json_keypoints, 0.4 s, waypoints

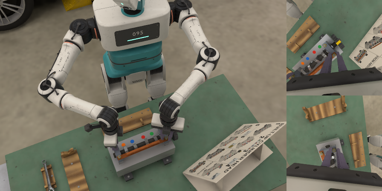R 523 -213 165, 1 0 -100, -96 27 -1, 20. L 550 16 167, 0 0 -100, 46 89 0, 20. Base. Camera 1039 -197 1342, -52 12 -84, 26 96 -2
{"right": {"points": [522.7, -212.3, 285.1, 542.6, -218.3, 165.3, 504.1, -207.3, 165.0]}, "left": {"points": [550.5, 15.8, 286.9, 559.3, 33.6, 166.9, 541.2, -1.9, 166.9]}, "base": [0.0, 0.0, 0.000]}

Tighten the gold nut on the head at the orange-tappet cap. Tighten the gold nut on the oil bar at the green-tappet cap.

{"right": {"points": [522.6, -213.7, 285.6, 543.1, -211.2, 165.7, 503.6, -216.9, 165.5]}, "left": {"points": [550.5, 15.6, 287.1, 551.3, 35.5, 167.1, 549.3, -4.4, 167.1]}, "base": [-0.3, -0.1, 0.000]}
